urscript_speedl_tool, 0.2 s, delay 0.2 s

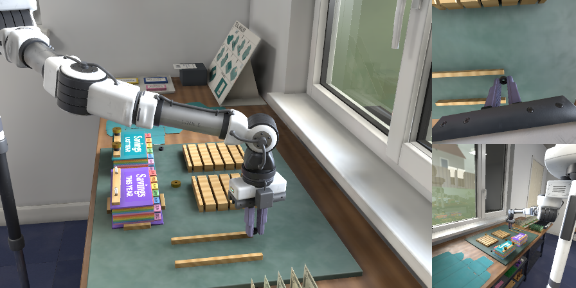R 94 582 874, 0 100 1, 94 0 35, 14. Base. Camera 627, 1 40 92, 100 -2 0

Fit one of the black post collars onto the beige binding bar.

speedl(in_tool([0.077, -0.114, -0.164, 0.00, 0.00, 0.00]), a=5)
rq_move(255)
set_base([0.000, 0.000, 0.00])
